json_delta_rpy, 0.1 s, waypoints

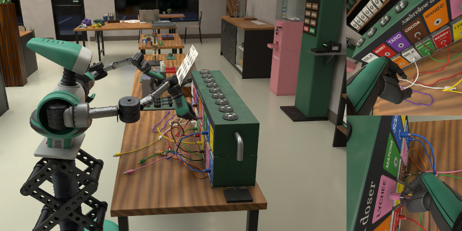R 655 66 205, 64 35 -69, -11 -84 -53, 0, tips 11 44 123, 15 59 127, 6 45 63, -11 43 56, -22 42 50. L 468 331 265, 1 0 -100, -98 -18 -1, 13, tips 15 -27 124, 15 -67 126, 6 -44 74, -10 -40 66, -21 -39 60. Base. Camera 452 -1653 875, 5 93 -36, 100 -6 -2

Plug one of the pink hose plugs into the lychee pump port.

{"right": {"position": {"x": 2.0, "y": -0.1, "z": 0.0}, "rotation": {"roll": 0.0, "pitch": -1.1, "yaw": 0.8}, "thumb": {"thumb_x": 6.6, "thumb_y": 18.6, "thumb_z": -8.3}, "index": {"index_x": 5.0, "index_y": -28.3, "index_z": -12.0}, "middle": {"middle_x": 0.0, "middle_y": 0.0, "middle_z": 0.9}, "ring": {"ring_x": 0.2, "ring_y": -0.6, "ring_z": 0.3}, "little": {"little_x": 0.4, "little_y": 0.0, "little_z": -0.1}}, "left": {"position": {"x": 3.6, "y": 0.1, "z": -2.3}, "rotation": {"roll": 0.0, "pitch": 0.2, "yaw": 0.0}, "thumb": {"thumb_x": 0.1, "thumb_y": 0.5, "thumb_z": -0.1}, "index": {"index_x": -0.2, "index_y": -0.1, "index_z": -0.3}, "middle": {"middle_x": 0.0, "middle_y": -0.1, "middle_z": 0.0}, "ring": {"ring_x": -0.1, "ring_y": -0.4, "ring_z": -0.1}, "little": {"little_x": 0.1, "little_y": -0.2, "little_z": -0.1}}, "base": {"forward": 0.1, "left": 0.0, "turn_left": 0.0}}
